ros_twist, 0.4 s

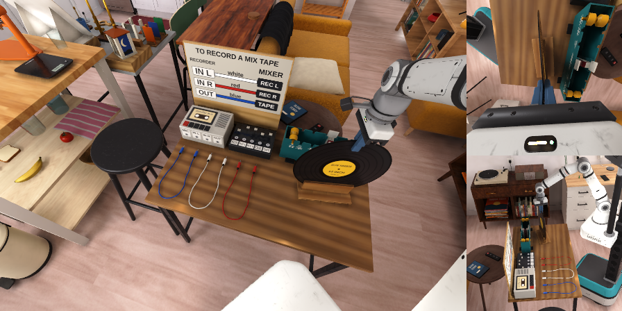R 480 313 286, 0 -1 -100, 67 75 -1, 2. Base. Head 55 55. Camera -34 209 779, 34 47 -82, 81 -58 0

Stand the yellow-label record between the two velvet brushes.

twist: {linear: {x: 0.000, y: 0.000, z: 0.047}, angular: {x: 0.00, y: 0.00, z: 0.00}}
gripper: {position: 0.000}
cmd_vel: {linear: {x: 0.000, y: 0.000}, angular: {z: 0.000}}
head: {pan: 0.00, tilt: 0.00}
